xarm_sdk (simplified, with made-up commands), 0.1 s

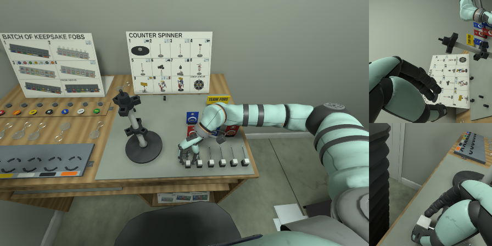R 313 -70 42, -51 7 -86, 14 99 0, 14, tips 13 21 105, 13 58 106, 5 36 62. L 332 365 311, 56 -20 -80, -30 85 -43, 14, tips 12 -26 105, 20 -53 106, 6 -53 105. Base. Head -10 48. Camera 109 -13 551, 60 -12 -79, -18 -98 2
right.set_servo_cartesian([313.0, -70.5, 42.4, -179.8, -30.8, 172.0])
right.set_gripper_position(143)
right.move_thumb(12.9, 20.8, 104.6)
right.move_index(12.5, 57.7, 105.6)
right.move_middle(5.3, 36.3, 62.4)
left.set_servo_cartesian([331.8, 365.2, 311.2, -152.0, 24.6, -148.0])
left.set_gripper_position(153)
left.move_thumb(12.1, -25.6, 104.7)
left.move_index(19.7, -52.7, 105.5)
left.move_middle(5.6, -52.7, 105.4)
base.move(0.0, 0.0, 0.0)
head.move(-10.3, 48.0)

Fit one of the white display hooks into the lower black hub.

right.set_servo_cartesian([313.0, -70.3, 42.4, -179.8, -30.8, 172.1])
right.set_gripper_position(85)
right.move_thumb(12.9, 26.8, 104.6)
right.move_index(13.5, 51.7, 105.6)
right.move_middle(5.2, 36.3, 62.6)
left.set_servo_cartesian([331.8, 365.1, 311.2, -152.0, 24.6, -148.0])
left.move_thumb(12.1, -25.2, 105.0)
left.move_index(19.7, -52.8, 105.6)
left.move_middle(5.6, -52.9, 105.5)
